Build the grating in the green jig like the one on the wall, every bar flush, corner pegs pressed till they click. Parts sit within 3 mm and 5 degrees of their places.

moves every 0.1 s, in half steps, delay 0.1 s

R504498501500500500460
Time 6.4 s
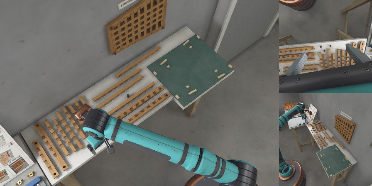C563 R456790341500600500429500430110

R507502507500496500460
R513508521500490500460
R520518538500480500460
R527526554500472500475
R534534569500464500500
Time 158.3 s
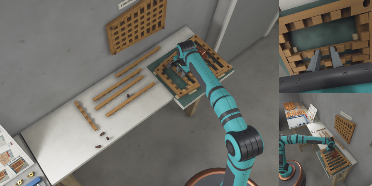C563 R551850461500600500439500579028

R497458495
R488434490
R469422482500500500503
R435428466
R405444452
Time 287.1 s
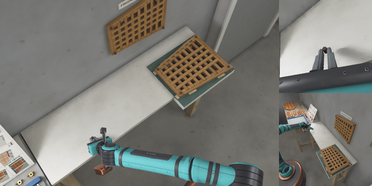C563 R432845363451568554585522548011

R504504503531480477500
R504504501526484480500
R504506501519488485500
R502508500514492490500
hold
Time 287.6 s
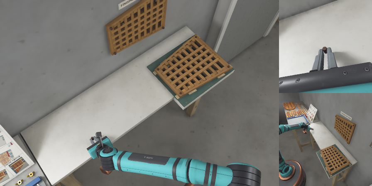C563 R432847364453565561580502560011

hold
R504498501500498498500
hold
hold
R502496500
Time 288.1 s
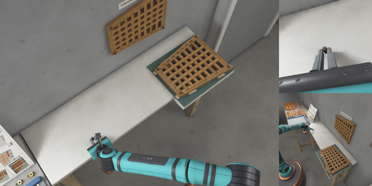C563 R432848364454564561579500561011

hold
R502502500
R502510500
R502516500
R502516500
R504512499
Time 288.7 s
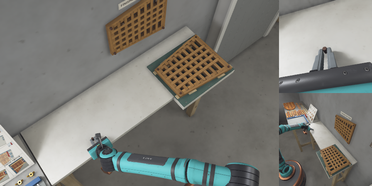C563 R432850364454564561579500561011

R504508499
R502504498500500502514
R502500500
hold
hold
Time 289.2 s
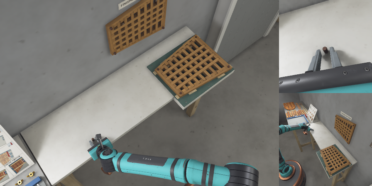C563 R432852364453564561579500561025

R502490500
R502476500
R502460498498500500500
R504446499496500497500
R504448501489500492500
R502462502480500484500
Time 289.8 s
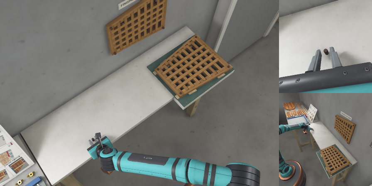C563 R432846364454565560579500561025

R499480504470500476500
R500488502464500473500
R500490500461500471500
R502490498459500470500
R500490498457500470500
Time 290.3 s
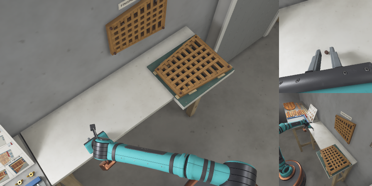C563 R432842364467583544580500561025

R502490500459500470500
R502490500459500468500
R502488500461500469500
R502488500463500471500
R502488500466500476500
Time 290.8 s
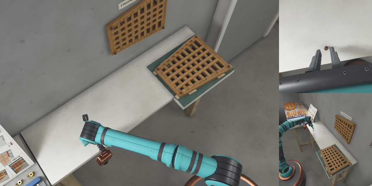C563 R432840364487598518579500561025

R504490501473500479500
R504492501479500484500
R504494501486500489500
hold
R504494501
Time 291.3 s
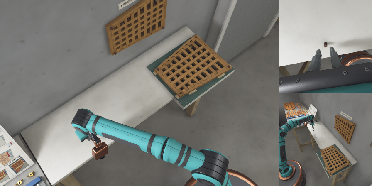C563 R432839364499600501579500561025

hold
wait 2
R502498500
R500500502
hold
hold
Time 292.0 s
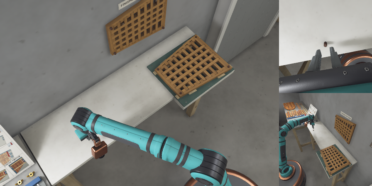C563 R432839364500600500579500561025

hold
hold
R504512501
R504526501
R504542501
R502550500
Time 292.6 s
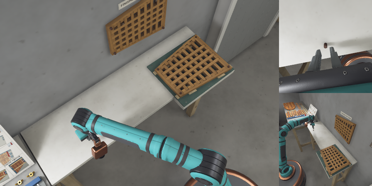C563 R432843364500600500579500561025

R502546500
R502536500
R502520500
hold
hold
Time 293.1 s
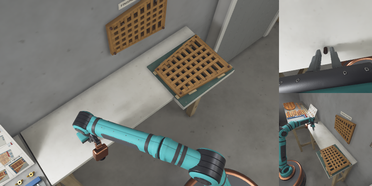C563 R432850364500600500579500561025

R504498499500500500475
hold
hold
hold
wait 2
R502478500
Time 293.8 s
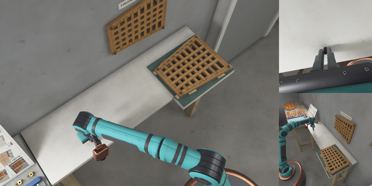C563 R432850364500600500579500561011

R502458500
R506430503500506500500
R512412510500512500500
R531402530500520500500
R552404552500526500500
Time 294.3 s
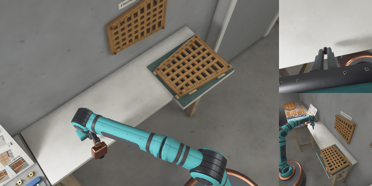C563 R433838366500600500582500557011

R574424576500532500500
R587446591500534500500
R597470603500534500500
R600486608500534500500
R602494608500534500500
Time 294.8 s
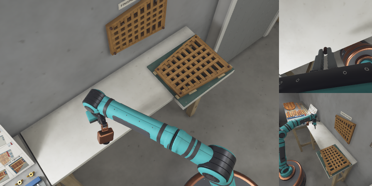C563 R450827384500600500593500536011

R602496608502534500500
R602496608502534498500
R602498608502534498500
R602498608500534498500
R602498608500534500500
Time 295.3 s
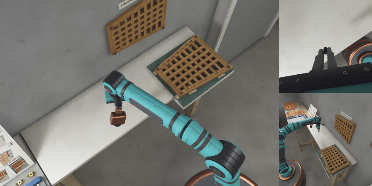C563 R470827406500600500599500513011

R602496608500534500500
R603496606502534500500
R603496606502534498500
R603498606502534498500
R602498608500534498500
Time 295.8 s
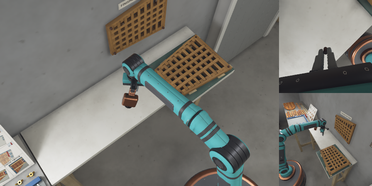C563 R490827428500600500599500489011

R602498608500534500500
R600498608500534500500
R601498606502534500500
R601498606502534498500
R601498606502534498500
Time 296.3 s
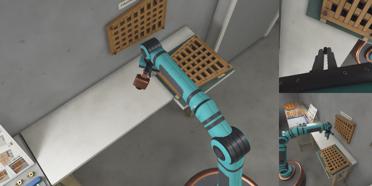C563 R510827451499600500594501465011

R601498606500534498500
R601498606500534498500
R601498606500534498500
R601498606502534500500
R601498606502534500500
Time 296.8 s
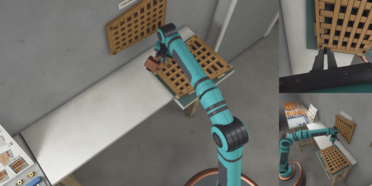C563 R531827473500600499583500444011

R601496604502534500500
R601498606502534498500
R601498606500534498500
R601498604500532498500
R599498603500528498500
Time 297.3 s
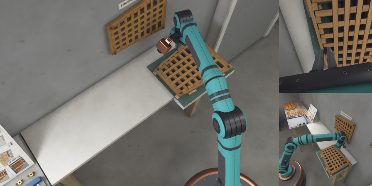C563 R551827495500600499567500426011

R601498604
R599498605
R599502603
R594506598
R582518584
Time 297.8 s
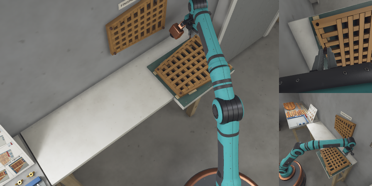C563 R571828517500600499561500421011

R565530567
R541538542502500500500
R521538520
R507526505
R502512498
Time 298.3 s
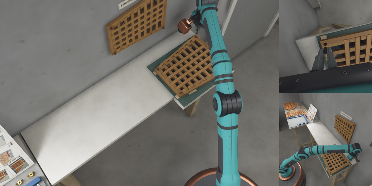C563 R579835526500600500561500421011

hold
hold
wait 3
R499496496
R497496495
hold
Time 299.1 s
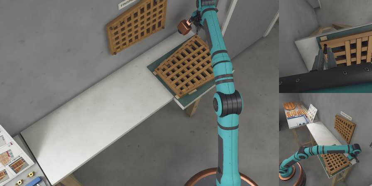C563 R579836526500600500561500421011

R497496495
hold
hold
hold
R498514498
R498532498
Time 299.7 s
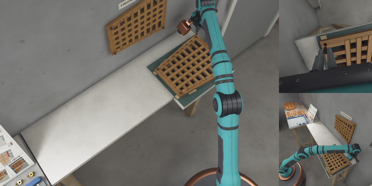C563 R579836526500600500561500421011

R498538498
R500534498
R500522498
R500516498
R498512498
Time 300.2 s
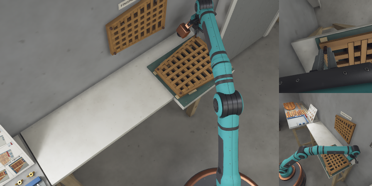C563 R579843526500600500561500421011

R498510498
R498508498
R498506498
R500504498
hold
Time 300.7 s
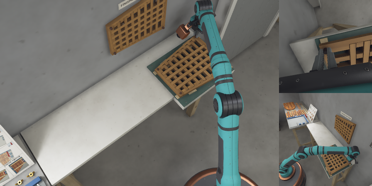C563 R579845526500600500561500421011

hold
hold
R500498498500500500511
hold
hold
hold
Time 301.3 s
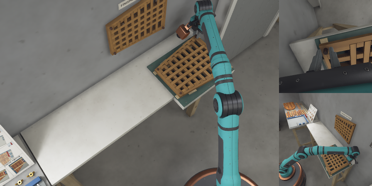C563 R579846527500600500561500421022

R499494496
R499482496
R499472496
R501472496
hold
R500492498
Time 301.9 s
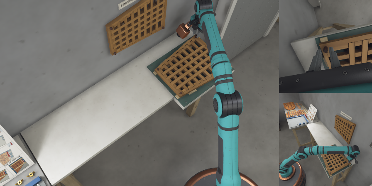C563 R578842526500600500561500421022

hold
hold
R500496498500500500478
hold
hold
hold
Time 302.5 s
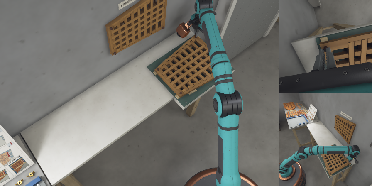C563 R579842527500600500561500421000

hold
R501504496
R501510496
R500514498
R500512498
R500510498
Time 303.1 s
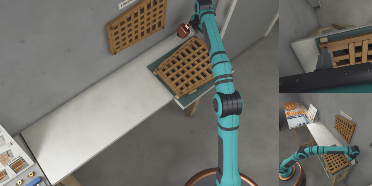C563 R579844526500600500561500421000

R500512498
R498516498
R498518498
hold
hold
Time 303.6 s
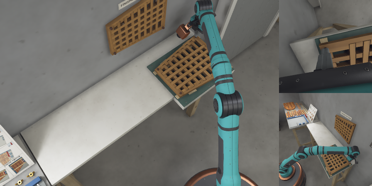C563 R579845526500600500561500421000

R500508498
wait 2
R500490498
R500470498
R501440492
R501412482500500500540
R503394460500500500540
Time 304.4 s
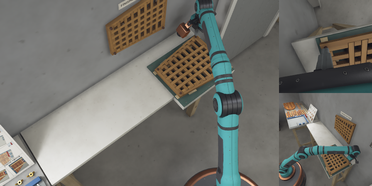C563 R579838526500600500561500421006

R507390440500500500540
R509398414500500500523
R512410399
R513430397
R511446406
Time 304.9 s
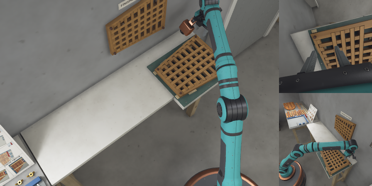C563 R581820510500600500561500421050

R510462424
R506472442
R505482462
hold
hold
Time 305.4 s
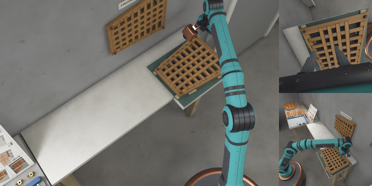C563 R582814499500600500561500421050

hold
hold
hold
hold
hold
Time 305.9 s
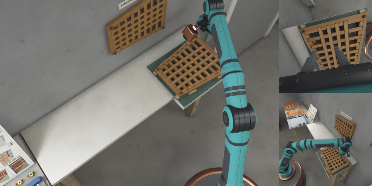C563 R582814499500600500561500421050

hold
hold
hold
hold
hold
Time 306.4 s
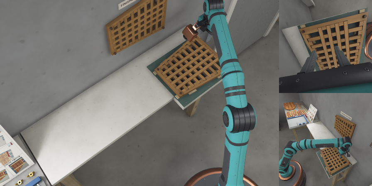C563 R582814499500600500561500421050

done
